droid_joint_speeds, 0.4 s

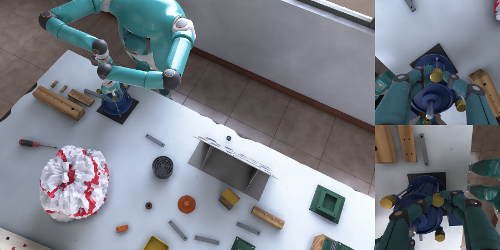R joints 99 47 -74 122 -85 87 95, 344 -52 199, 0 0 -100, -100 0 0, 14, tips 0 -17 145, 12 13 146, -12 14 146. L joints 101 44 -77 100 -84 85 39, 445 48 196, -1 -2 -100, 79 -61 1, 14, tips 0 16 145, 12 -15 147, -12 -15 146. Torso joints 469. Base. Camera 1022 741 1529, -42 -19 -89, -48 88 4

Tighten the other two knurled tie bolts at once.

[0.00, 0.00, -0.01, 0.00, 0.01, -0.01, 0.39, 1.00, 0.000, -0.015, 0.015, 0.000, 0.009, 0.007, 0.000, 0.008, 0.004, -0.01, 0.00, 0.02, 0.01, -0.02, 0.01, -0.40, 1.00, 0.000, -0.008, -0.005, 0.000, 0.005, -0.005, 0.000, 0.008, -0.005, 0.000, 0.000, 0.000, 0.000]
